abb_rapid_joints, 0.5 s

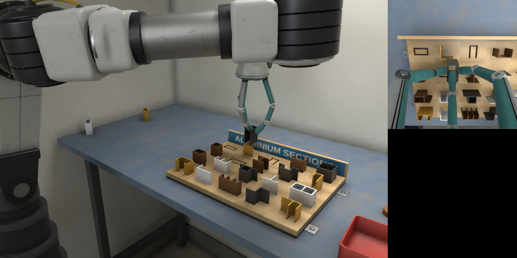R joints 102 58 -95 97 -87 90 -24, 540 -265 910, 2 0 -100, -46 -89 -1, 13, tips 0 -16 199, 14 10 200, 4 -2 195. Torso joints 286. Base. Camera -139 -729 1217, 66 67 -35, 71 -71 -2
MoveAbsJ [102.3,57.9,-95.1,97.2,-87.1,89.8,-23.5], vmax, fine, tool0;
g_MoveTo 13.0;
Set_thumb [0.0,-16.3,199.1];
Set_index [14.3,10.0,199.8];
Set_middle [4.3,-2.4,195.3];
Set_torso [286.1];
Set_base [0.0,0.0,0.0];

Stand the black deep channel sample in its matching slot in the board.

MoveAbsJ [100.1,60.7,-94.9,89.9,-89.1,88.2,-39.8], vmax, fine, tool0;
g_MoveTo 0.0;
Set_thumb [0.0,-8.8,196.9];
Set_index [6.3,-1.4,196.3];
Set_middle [3.7,-2.6,195.6];
